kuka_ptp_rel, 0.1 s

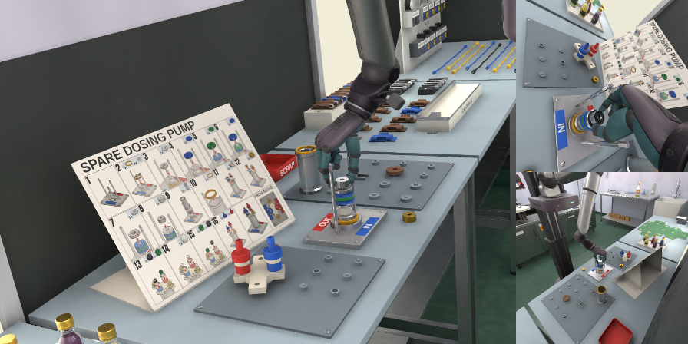R joints -13 83 -28 99 -54 -58 20, 490 3 913, 5 -4 -100, 65 76 0, 16, tips 15 24 125, 15 67 125, 6 44 74, -10 40 66, -21 39 59. Torso joints 972. Base. Camera -12 1119 1369, 50 -80 -32, -86 -49 -13

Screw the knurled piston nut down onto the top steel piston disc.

PTP_REL {A1 0.43, A2 -0.07, A3 0.09, A4 -0.25, A5 -0.98, A6 -0.47, A7 0.01}
GRIP(11.3)
SET_thumb({thumb_x 0.3, thumb_y 4.5, thumb_z -0.8})
SET_index({index_x -0.8, index_y -4.1, index_z -1.0})
SET_middle({middle_x 0.2, middle_y -0.3, middle_z -1.4})
SET_ring({ring_x 0.1, ring_y 0.9, ring_z -1.3})
SET_little({little_x -0.3, little_y -0.1, little_z -1.2})
SET_torso({t1 -0.9})
